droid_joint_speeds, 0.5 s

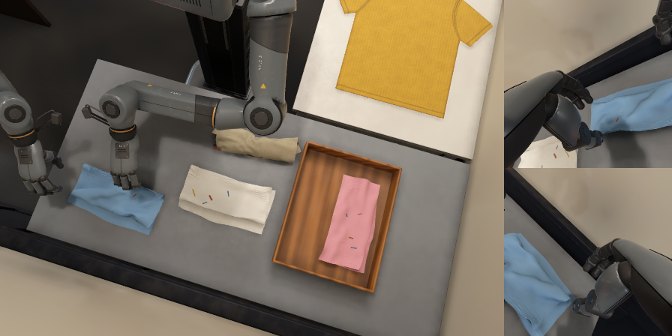R joints 86 70 -128 99 -19 -12 134, 596 -207 153, 10 11 -99, 94 31 13, 49, tips 17 14 123, 27 79 124, 6 80 124, -16 80 121. L joints 46 26 -78 104 6 -94 106, 520 -29 151, 14 -2 -99, -94 -32 -13, 50, tips 17 -13 123, 27 -80 125, 6 -80 124, -16 -80 121. Torso joints 768. Base. Camera 597 363 1165, -19 -7 -98, -32 95 0

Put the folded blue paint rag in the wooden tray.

[-0.10, -0.28, -0.06, 0.25, 0.87, -0.65, -0.27, 0.48, 0.000, 0.000, 0.000, 0.000, 0.000, 0.000, 0.000, 0.000, 0.000, 0.000, 0.000, 0.000, -0.04, 0.29, -0.01, -0.12, 0.25, 0.77, -0.45, 0.48, 0.000, 0.000, 0.000, 0.000, 0.000, 0.000, 0.000, 0.000, 0.000, 0.000, 0.000, 0.000, 0.000, 0.000, 0.000, 0.002]
